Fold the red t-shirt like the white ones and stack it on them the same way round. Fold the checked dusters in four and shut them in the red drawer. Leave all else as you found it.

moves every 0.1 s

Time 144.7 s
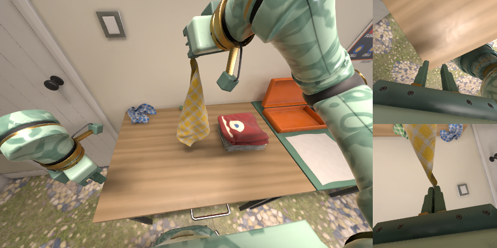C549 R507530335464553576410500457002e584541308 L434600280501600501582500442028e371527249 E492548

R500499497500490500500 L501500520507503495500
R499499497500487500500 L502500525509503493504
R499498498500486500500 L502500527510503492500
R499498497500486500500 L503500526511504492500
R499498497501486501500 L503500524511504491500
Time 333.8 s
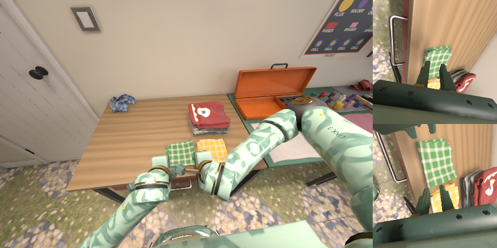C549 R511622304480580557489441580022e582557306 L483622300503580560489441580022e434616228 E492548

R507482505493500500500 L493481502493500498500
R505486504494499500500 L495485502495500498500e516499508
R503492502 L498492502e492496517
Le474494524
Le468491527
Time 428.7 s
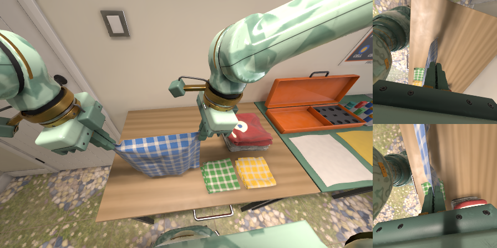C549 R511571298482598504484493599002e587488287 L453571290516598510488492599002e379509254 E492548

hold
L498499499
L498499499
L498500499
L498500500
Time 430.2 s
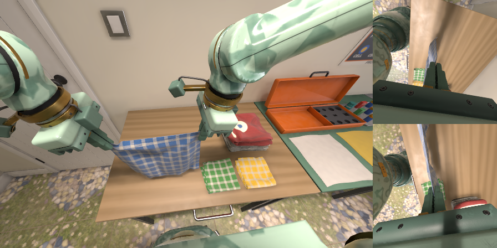C549 R511571298482598504484493599002e587488287 L452571290516598510488492599002e378510253 E492548

hold
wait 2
R498504502 L498502501
R496508505 L496505504
R494513509 L493509510
R493515513 L492511514
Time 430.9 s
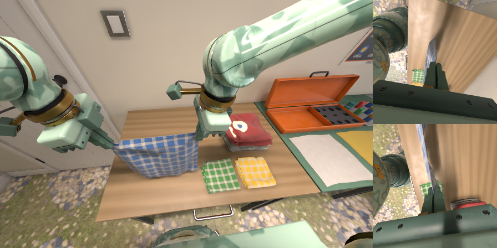C549 R509575301482598504484493599002e585490289 L450574292516598509488492599002e377512253 E492548

R493514517501500500500 L493511517
R495512520 L495510520
R497510522 L497510522
R498509522 L497509522
R497509522e494509508 L497509522
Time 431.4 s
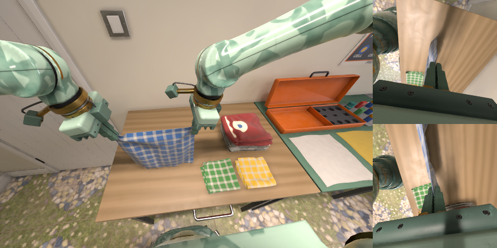C549 R507581312482598505484492598002e581496295 L448579303516598509489493599002e378516258 E492548

R496508522e493509508 L497508522
R496509522e494510508 L497509522
R497509522 L497510522
R498511521 L497511521
R497513519 L497512520
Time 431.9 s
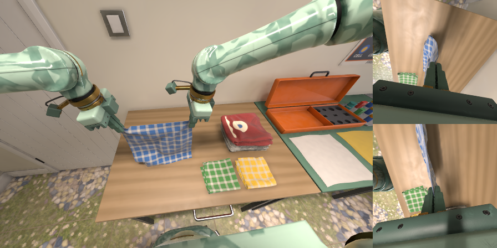C549 R506586323482598505485492599002e578502300 L446584315516598509489492599002e381519263 E492548

R497515518 L497515518500499500500
R497516517 L497516517
R498517517 L497517516e506506509
R498518516 L497518515
R498518514500499500500 L498518515
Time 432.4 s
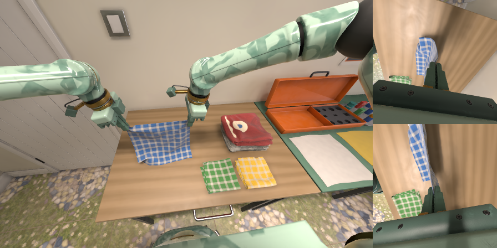C549 R504595332482598505484492598002e575510304 L445594324516598509488493599002e384524269 E492548

R498519514 L498519514
R498519513 L498520513
R498520513e492513506 L498520513
R498520512 L498520512
R498521511 L498521511
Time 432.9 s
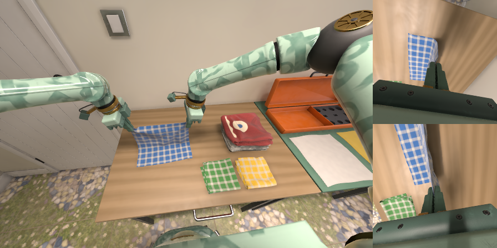C549 R503606339482598504484493598002e571518308 L444604331516598509488493599002e387530273 E492548

R498521511 L498521511
R499520511 L498520511
R499516509 L499516509
R499512506 L499512506
R500506502
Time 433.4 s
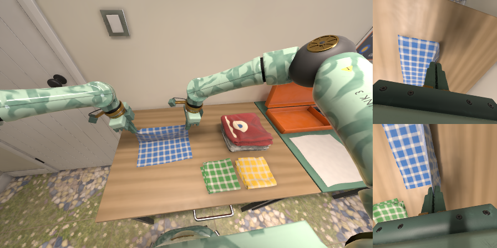C549 R503615344482598504484493598002e568526310 L443613335516598509488493599002e390536276 E492548

L500502500
hold
R500499500
hold
hold
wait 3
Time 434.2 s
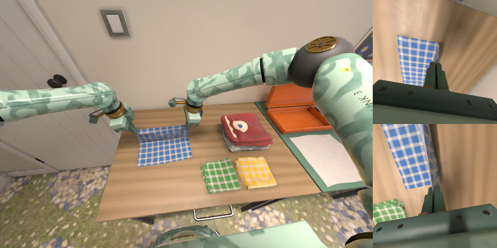C549 R503615344482598505484493598002e568527310 L443614335516598509488492599002e390537277 E492548

R500501498502500501500 L500501497501500501500
R500504496504499501500 L501503494503499501500
R501506494506499501500e506503500 L501505491506499501500
R500508493507498501500e507505500 L501507489507499501500
R500509492508498502500e506504500 L502509487507498501500
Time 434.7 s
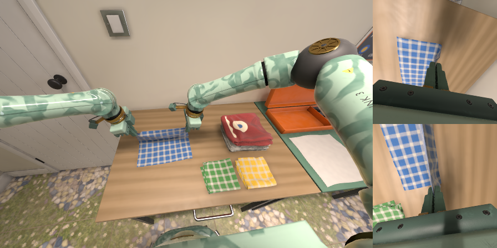C549 R503618342481597512482485597002e570528310 L444616332515598517487485598002e388537274 E492548

R500510491507498502500e505504500 L502510487507498502500
R501509491507499502500e506506500 L502509488507499501500
R501509491506500501500e506507500 L502509488506500501500
R501509491505500501500e506508500 L501510487506500501500
R501509490505500501500e506510500 L502510487505500501500
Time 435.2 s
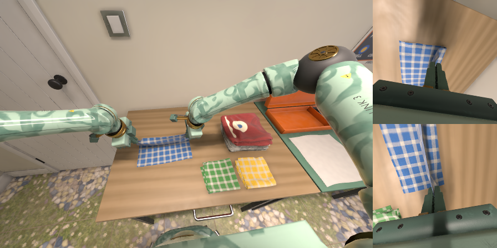C549 R503623338478595522481474595002e573531310 L445622326512595528486474596002e384540271 E492548

R501509490505500501500e508513500 L502510488505500501500
R501509490505500501500e507513500 L502510488505500501500
R502510490505500501500 L501511488505500501500
R501509490506500501500 L501511489505500501500
R502510490506500501500 L501511488505500501500
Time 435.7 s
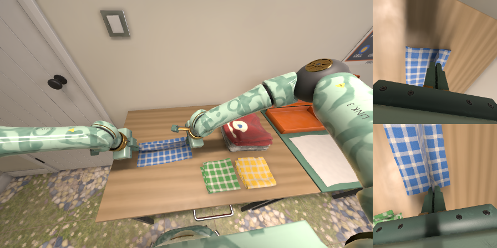C549 R503628333477592531482465592002e576537310 L445627320511593536486465593002e382545268 E492548

R502510489505500501500 L502511489506500501500
R502510489505500501500 L502511489506500501500
R501510490505500501500 L502511489505500501500
R501508492504500501500 L501509491504500501500
R501506494503500501500 L500506494503500500500
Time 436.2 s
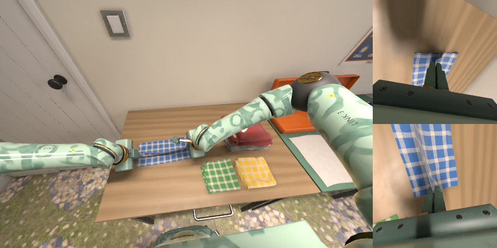C549 R504634328476589539483457588002e577544310 L446633314510589544487457589002e381551265 E492548

R500503496 L500503496
R500501498
hold
hold
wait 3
R501500499501500500500 L500501499501500501500
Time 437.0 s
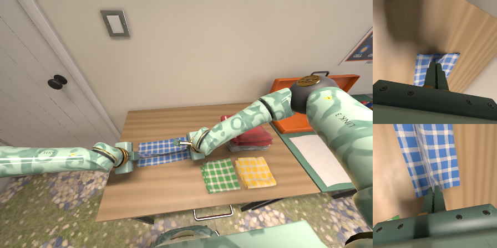C549 R504634327475588540483455588002e577545309 L446634314510589545487456589002e380552265 E492548

R501502497503500500500 L501502498503500501500
R501504495504500500500 L501504496505500501500
R501504494505499501500 L501505495506500501500
R501504493506499501500 L500506494506500501500
R502504494507500501500 L501506493506500501500
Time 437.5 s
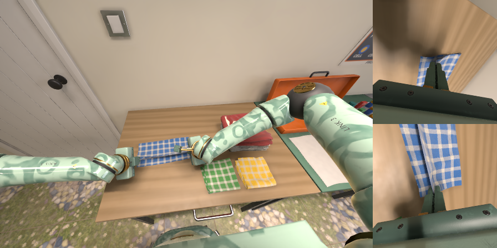C549 R505637324474584547482448584002e578549309 L447636311508584553488448585002e380556263 E492548

R502505494506500501500 L501505494506500502500e501509498
R501504494506500501500 L501505494506499501500e502509498
R500503495505500501500 L501504495505499501500
R500502496504500501500 L501503496504500501500
hold
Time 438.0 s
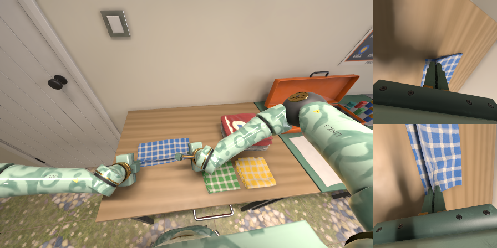C549 R505639322473580554483441579002e579555308 L447639309506580560489441580002e381561262 E492548

L500500499
R500500499
hold
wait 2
R500500500500500500510 L500499500500500500510
R500500500500500500507 L500499500500500500507
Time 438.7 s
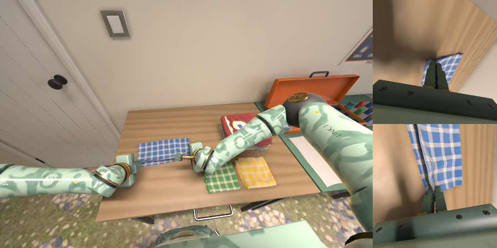C549 R505639322473580554484441579012e579556308 L447639309506580560489441580002e380561261 E492548

hold
hold
R500499499500500500508 L500500499500500500508
hold
hold
